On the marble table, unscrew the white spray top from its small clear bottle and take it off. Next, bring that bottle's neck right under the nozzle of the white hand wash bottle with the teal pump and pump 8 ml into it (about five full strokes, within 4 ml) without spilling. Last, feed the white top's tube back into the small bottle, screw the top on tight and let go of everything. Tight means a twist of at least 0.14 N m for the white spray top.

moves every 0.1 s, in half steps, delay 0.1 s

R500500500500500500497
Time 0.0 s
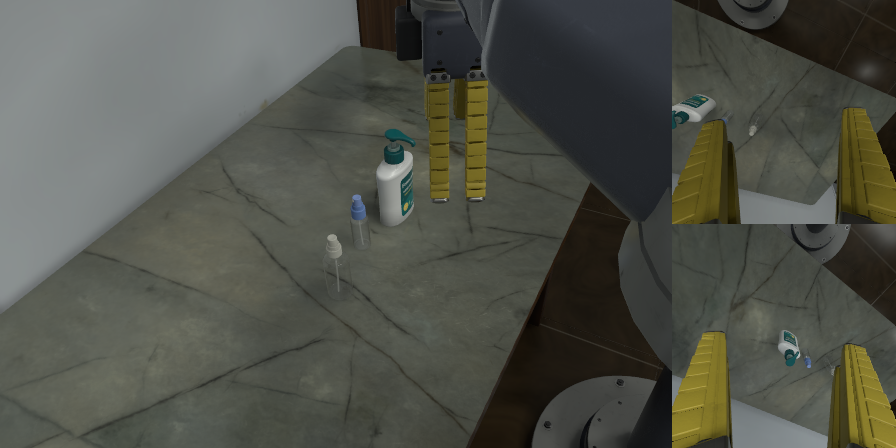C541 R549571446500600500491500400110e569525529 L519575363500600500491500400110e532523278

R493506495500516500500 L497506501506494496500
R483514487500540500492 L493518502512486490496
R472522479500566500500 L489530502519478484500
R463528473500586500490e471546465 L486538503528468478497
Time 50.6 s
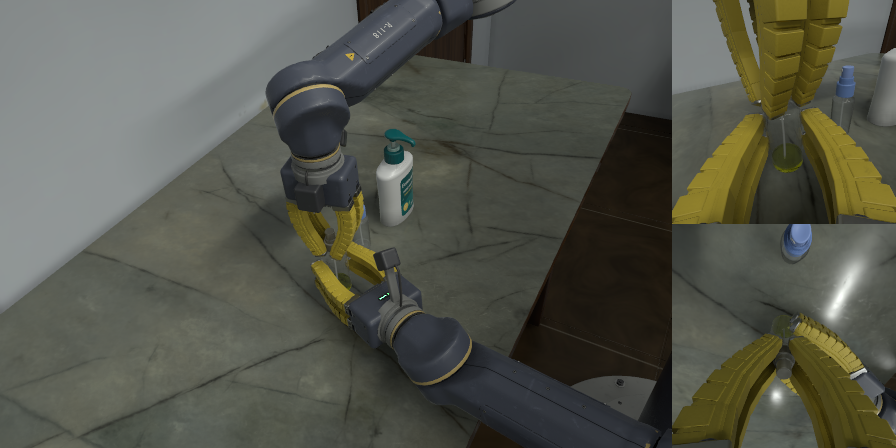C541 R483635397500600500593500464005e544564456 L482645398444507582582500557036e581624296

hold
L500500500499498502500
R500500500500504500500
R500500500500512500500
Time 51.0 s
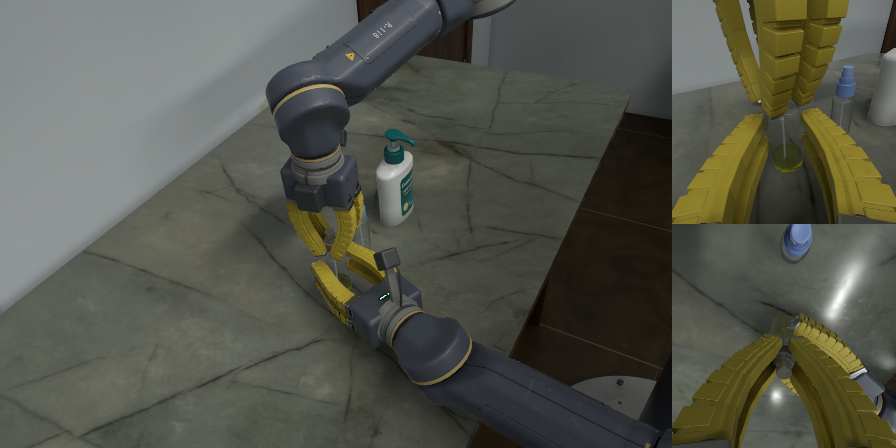C541 R483635397500600500593500464005e544564456 L482645398443507582582500557036e581624296

R500500500500520500500
R500500500500522500500
R500502500500522500500
R500500500500522500500
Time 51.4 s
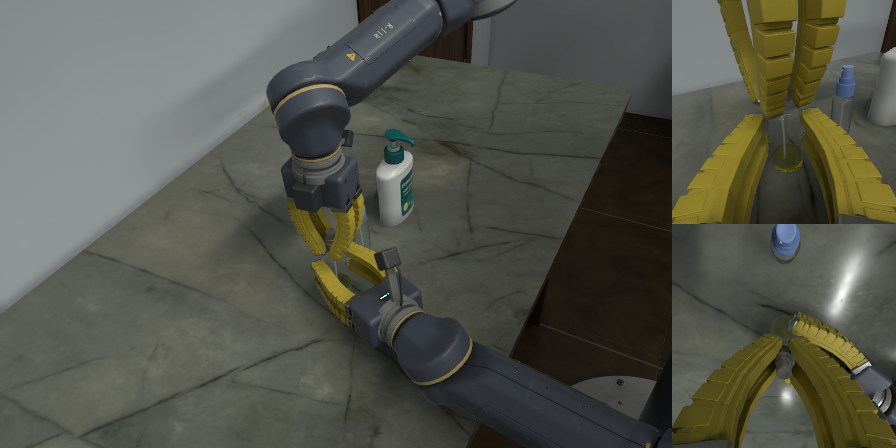C541 R483635397500600500588500452004e545565456 L482645398443507582582500557036e581624296

R500500500500524500500
R500500500500498500500 L500500500500498500500
hold
hold
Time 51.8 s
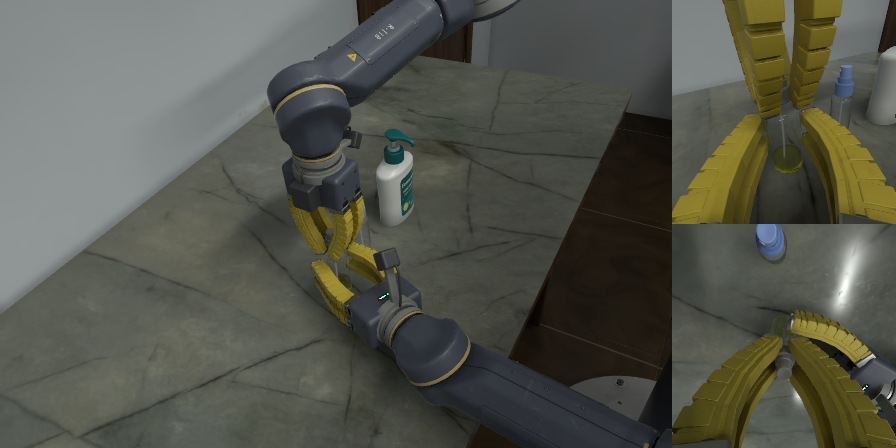C541 R483635397500600500586500449004e545565456 L482645398445507583583501555036e581624296

hold
hold
hold
hold
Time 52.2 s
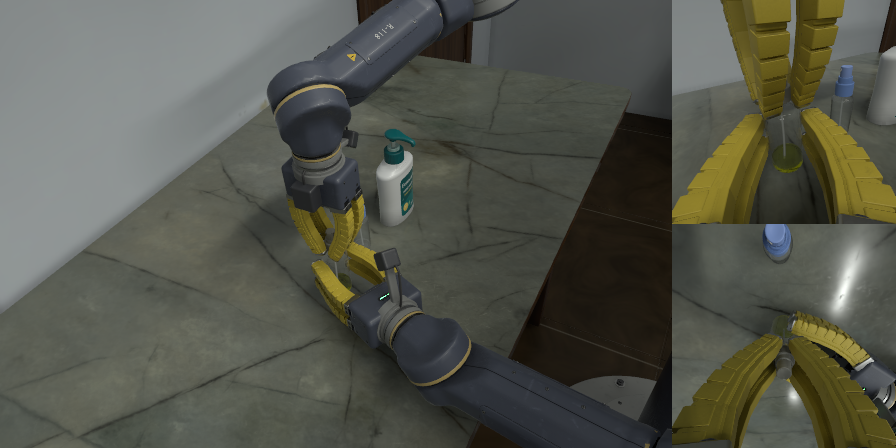C541 R483635397500600500586500449004e545565456 L482645398444507583583500556036e581624296

hold
hold
R500500500500502500524
hold
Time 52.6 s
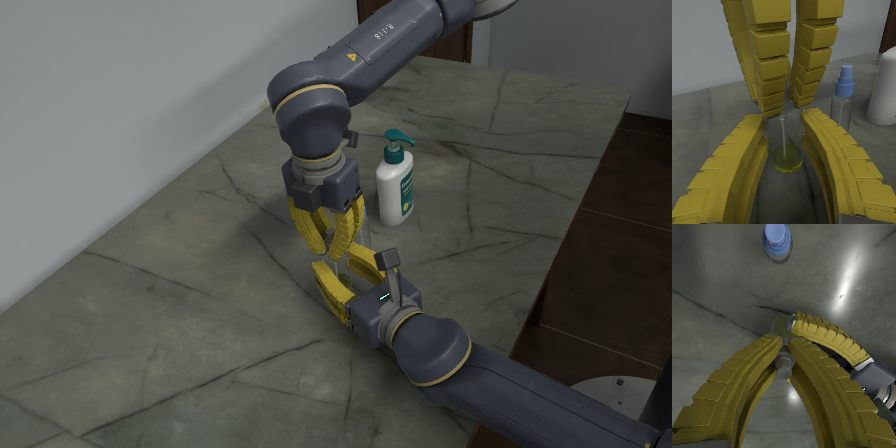C541 R483635397500600500586500450004e545565456 L482645398444507583583500556036e581624296

hold
hold
hold
R500500500500502500500
